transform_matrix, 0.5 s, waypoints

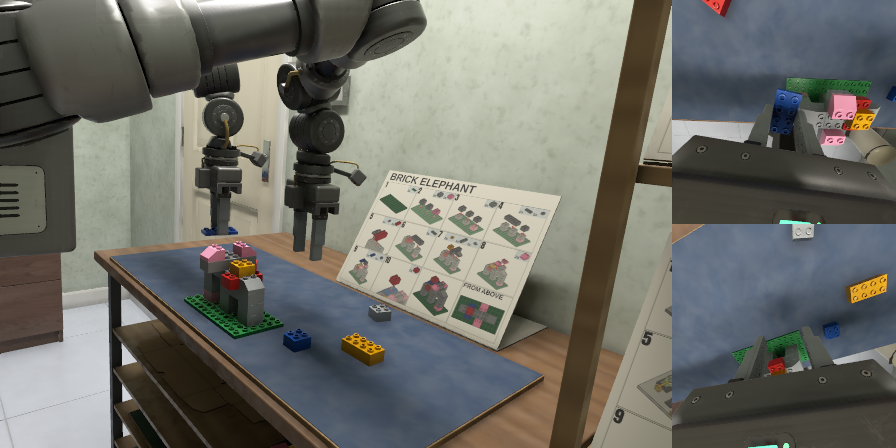R 506 -101 919, 0 1 -100, -8 -100 -1, 50. L 416 74 928, 0 0 -100, -12 -99 0, 31. Base. Camera 44 -755 1127, 61 77 -19, 79 -61 8
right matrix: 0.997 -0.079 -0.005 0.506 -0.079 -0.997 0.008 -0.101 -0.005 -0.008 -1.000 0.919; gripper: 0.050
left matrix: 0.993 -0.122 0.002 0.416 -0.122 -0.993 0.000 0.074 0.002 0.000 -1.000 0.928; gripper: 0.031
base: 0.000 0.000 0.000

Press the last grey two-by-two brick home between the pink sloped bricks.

right matrix: 0.980 -0.197 0.002 0.612 -0.197 -0.980 0.006 -0.168 0.001 -0.006 -1.000 0.880
left matrix: 0.999 0.036 0.005 0.406 0.036 -0.999 -0.005 -0.039 0.005 0.005 -1.000 0.942; gripper: 0.000
